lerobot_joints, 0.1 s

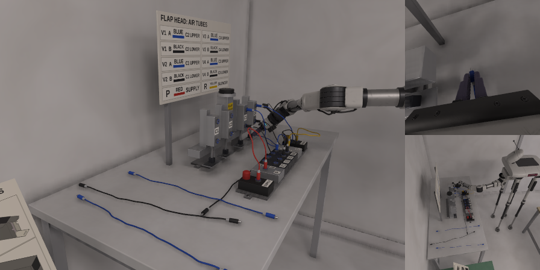R joints -19 88 107 74 134 51 -75, 979 -186 882, 72 -3 -69, -5 -100 0, 11. Torso joints 684. Base. Camera 469 1195 1300, 50 -82 -28, -85 -52 1
{"j1.pos": -18.9, "j2.pos": 87.8, "j3.pos": 106.9, "j4.pos": 73.8, "j5.pos": 134.0, "j6.pos": 51.4, "j7.pos": -75.2, "grip.pos": 10, "t1.pos": 684.5, "forward.pos": 0.0, "left.pos": 0.0, "turn_left.pos": 0.0}

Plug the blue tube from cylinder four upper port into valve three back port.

{"j1.pos": -19.6, "j2.pos": 92.0, "j3.pos": 105.6, "j4.pos": 75.8, "j5.pos": 129.5, "j6.pos": 53.2, "j7.pos": -73.4, "grip.pos": 0, "t1.pos": 685.3, "forward.pos": 0.0, "left.pos": 0.0, "turn_left.pos": 0.0}
